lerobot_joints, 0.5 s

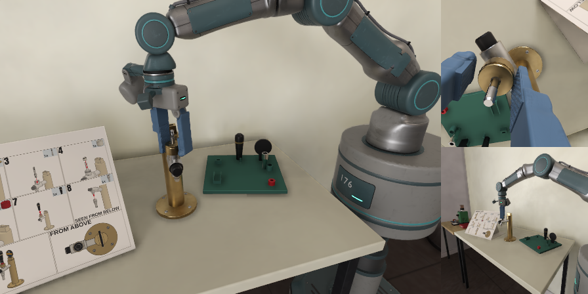R joints 5 49 55 0 75 137, 740 -56 228, 0 1 -100, 62 -79 0, 45. Torso joints 219. Base. Camera 823 519 497, -32 -84 -43, -93 36 -2
{"j1.pos": 4.7, "j2.pos": 49.5, "j3.pos": 55.2, "j4.pos": 0.4, "j5.pos": 74.9, "j6.pos": 137.2, "grip.pos": 50, "t1.pos": 218.5, "forward.pos": 0.0, "left.pos": 0.0, "turn_left.pos": 0.0}

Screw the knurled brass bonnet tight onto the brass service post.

{"j1.pos": 3.0, "j2.pos": 50.5, "j3.pos": 53.4, "j4.pos": 0.2, "j5.pos": 75.5, "j6.pos": 75.8, "grip.pos": 50, "t1.pos": 218.5, "forward.pos": 0.0, "left.pos": -0.1, "turn_left.pos": 0.0}
